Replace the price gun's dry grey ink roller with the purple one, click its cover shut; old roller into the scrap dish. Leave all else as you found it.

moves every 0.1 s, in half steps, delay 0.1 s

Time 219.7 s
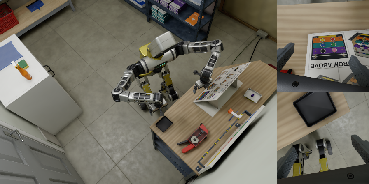C562 R504853393500600500410500456110e435810410 L587849432500600500590500544110e618805496

hold
L504488500499494497500
L513472501498484496500
L524448502495470493500
L535426504494456490500
L541412505494448487500
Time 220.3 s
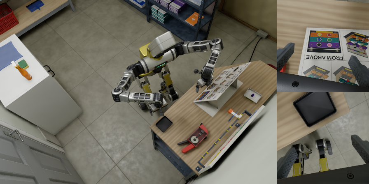C562 R504853393500600500410500456110e435810410 L591841432504600498581498558110e617803498

L545408506495446485500e468444516
L553414505493446484500e456432520
L558424504493444484500e456442516
L572438503493446484500e467466504
L586448499494448487500e479482492
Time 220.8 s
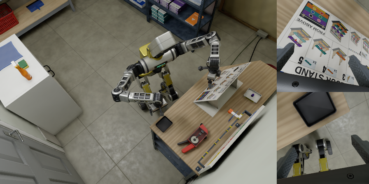C562 R504853393500600500410500456110e435810410 L605818434519598498542494591110e608789502

L597462496494450487500
L602476495494454487500
L604486493496456486500
L602490492495458488500
L585492494495464488500
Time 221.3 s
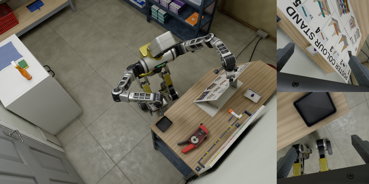C562 R504853393500600500410500456110e435810410 L631810433529596504497497600110e604787497

L565494496496474491500
L540496495499484495500
L518500497499494497500
hold
hold
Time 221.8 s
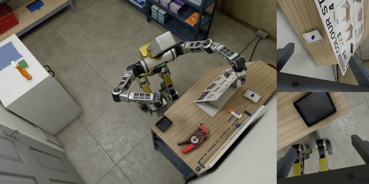C562 R504854393500600500410500456110e435810410 L643809432533594507480500598110e601791487

hold
B500500498
B500500491
B500500482
B500500472
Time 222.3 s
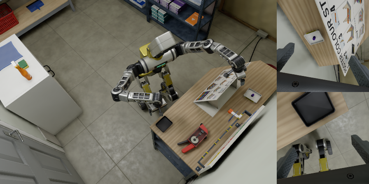C562 R502853393500600500410500457110e434810411 L642809429533594506482500598110e601791487

R498500499 L498500499 B500500463
L497500498 B500500455
R497500501 B500500448
B500500441
B500500434
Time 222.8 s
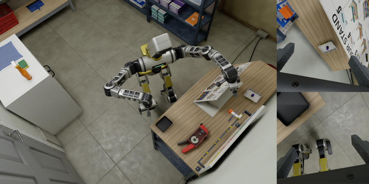C562 R483853394500600500404500472110e420810422 L626809408534594501498500600110e596791472

B500500429
L498500499 B500500425
B500500421
B500500418
B500500417
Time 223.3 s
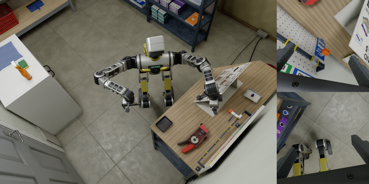C562 R452853404500600500400500500110e399810447 L593809377533594491526500597110e582791449

B500500418
B500500419
B500500420
B500500422
B500500426
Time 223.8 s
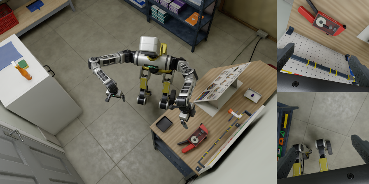C562 R422853424500600500405500530110e384810481 L548809356529594482553500585110e559791427

B500500432
R500500500 B500500438
B500500444
B500500451
L503500499 B500500459
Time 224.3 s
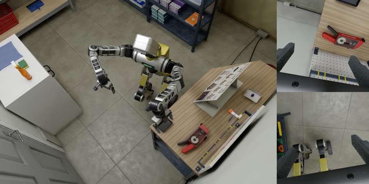C562 R403853446500600500414500551110e380810511 L510809350524594476572500569110e537791416

R501500498 B500500468
B500500477
B500500486
R501500498 L503500499 B501500494
B507500499
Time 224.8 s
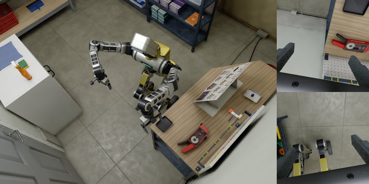C562 R398854455500600500419500559110e381810524 L495809350521594473578500562110e526791412

B517500501
B530500500
B541500500
B550500500
B557500500
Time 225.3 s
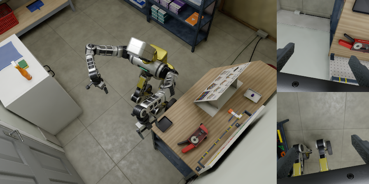C562 R389853444500600500419500559110e374810515 L488809338521594473578500562110e520791403

B563500500
B566500500
B567500500
B565500500
B561500500
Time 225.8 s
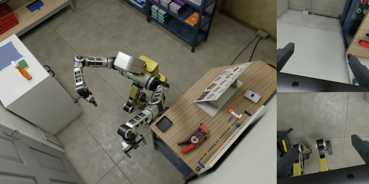C562 R369854416500600500419500559110e355810488 L467809310521594473578500562110e500791376

B555500500
B548500501
B538500501
B527500500
B516500500
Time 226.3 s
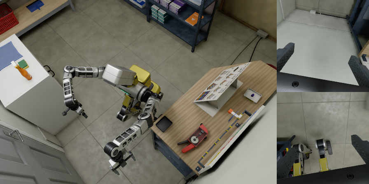C562 R353854394500600500419500559110e338810465 L452809289521594474578500563110e483791353

B505500501
B500500506
B499500514
B500500523
R501500498 L501502498 B500500531
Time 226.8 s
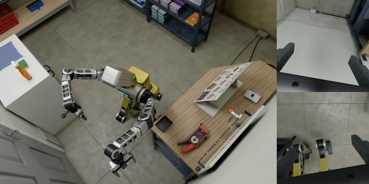C562 R354854390500600500418500557110e335810460 L455809287522594474576500565110e483791351

L504500500 B500500539
R501500498 B501500547
R501500498 B501500554
B500500560
B500500566
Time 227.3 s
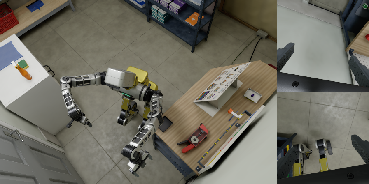C562 R365854373500600500409500542110e335810440 L482809289526594478564500577110e498790356

L502498501 B500500571
R501500498 B500500575
L502500501 B500500578
B500500581
B500500583
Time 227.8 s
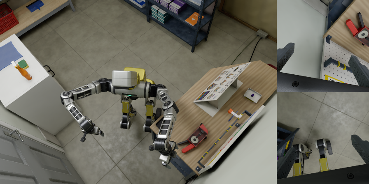C562 R390853351500600500401500516110e342810408 L526809303531594486541500591110e522790371

B500500583
B500500583
B500500582
B500500581
B500500578
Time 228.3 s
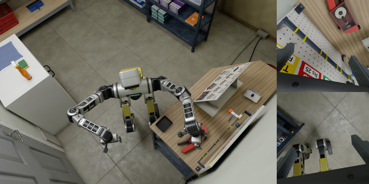C562 R423853335500600500401500485110e360810375 L567809331534594496511500599110e543790395

B500500574
B500500570
B500500565
B500500559
L498500499 B500500552
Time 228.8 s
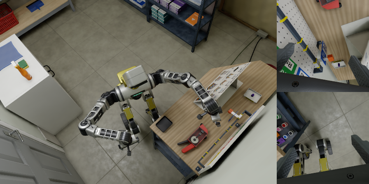C562 R454853331500600500409500459110e384810352 L594809364534594505485500599110e554790420

B500500545
R498500499 B500500538
B500500530
L499500497 B500500522
R497500501 B500500513
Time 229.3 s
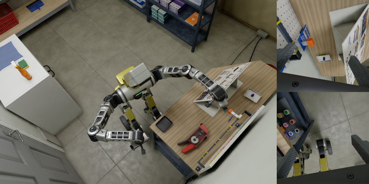C562 R471853332500600500416500446110e400810342 L605809385532594510470500595110e558790436

L499500497
hold
hold
L500500500
hold
hold
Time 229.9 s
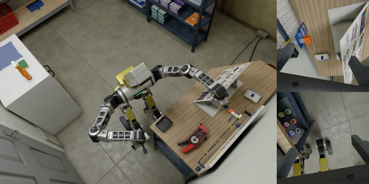C562 R473853332500600500416500445110e402810341 L606809387532594511469500595110e558791437

R519504499500502496460 L492516491497496505460
R540510498499502490460 L483534478494494510460
R567516497499504486460 L475554464491490516460
R584520498500504479460 L466568455489486519466
R596522498500506477460 L460578449487484522500
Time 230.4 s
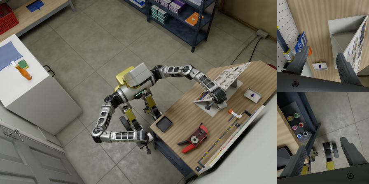C562 R483856332508600500415507447055e406811340 L602817381524597507463502593042e559793437

R601522497498506476461 L457580447486484524500
R603522498498506476500e553508496 L457580447486484524500
R601522497499506474500 L457580447486484524500
R601522497499506474500 L458578445486484524500
R601522497499506474500 L458578445484484523500
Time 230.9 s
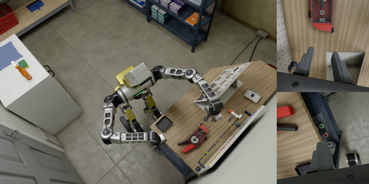C562 R510862331530595498416525452000e420814338 L590839367502600497449503586036e565802435

R601520497499506474500 L458580445484484523500
R602520495499506474500 L460578446485484526500
R602522495499506474500 L460574446486484524500e510538487
R601522497498506476500 L462570450487486522500e507534488
R599518497498506476500 L469556461490488517500
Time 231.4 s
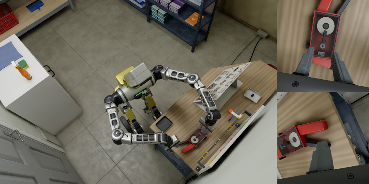C562 R537868330550586495421543456000e436821338 L579860353481597483436501577036e569813431

R593518496498506476500 L479540472491492511500
R572514496499506481500 L488520484494496506500
R550508497499504486500
R526504499
R509502501
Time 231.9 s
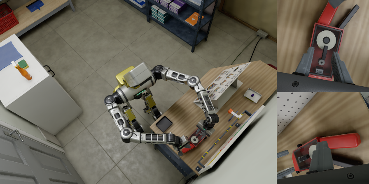C562 R556871329563577492428555459000e449828342 L575867348475594477432500573036e570818430

hold
hold
R511508502 L499516506
R521518503 L496534511
R525524508 L496540511
R520524505 L496536507
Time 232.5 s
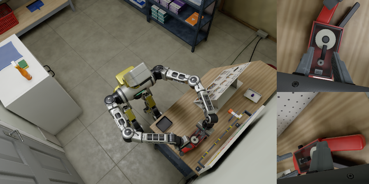C562 R559873330564577492428556459000e453830344 L574870349475594477432500574036e571819431

R512524503 L498532503
R504526500 L500528500
R502526501 L500516500
R500528500
R499532502
